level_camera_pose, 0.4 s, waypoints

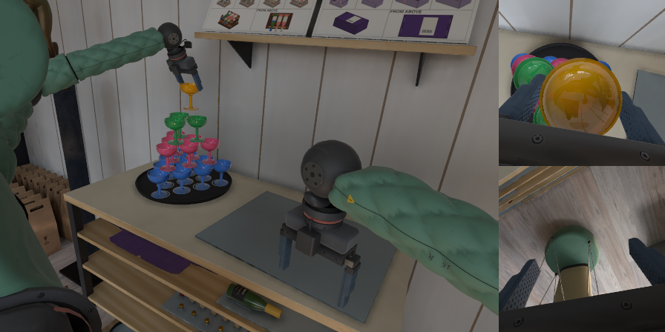R 132 376 430, 0 100 0, 72 0 -69, 110. L -225 172 1279, 29 87 40, 82 0 -58, 87. Base. Camera 611, 2 37 93, 100 -6 0
R533594357500600500572500431110 L444543570529587540582500442087 B500500500

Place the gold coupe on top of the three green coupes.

L435547575528587541582500443083
